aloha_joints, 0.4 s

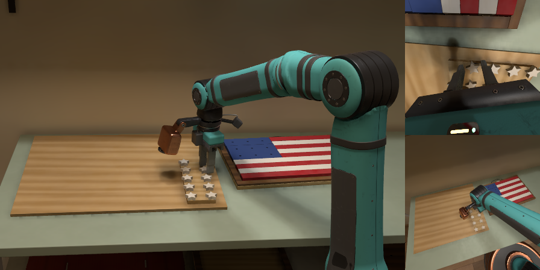R joints -41 5 111 0 64 -84, 524 406 41, 0 0 -100, -81 -58 0, 38. Camera -910 201 823, 89 14 -43, 17 -98 5
[-0.720, 0.094, 1.934, -0.003, 1.109, -1.470, 0.35]

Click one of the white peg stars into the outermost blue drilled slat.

[-0.720, 0.096, 1.939, -0.003, 1.100, -1.470, 0.35]
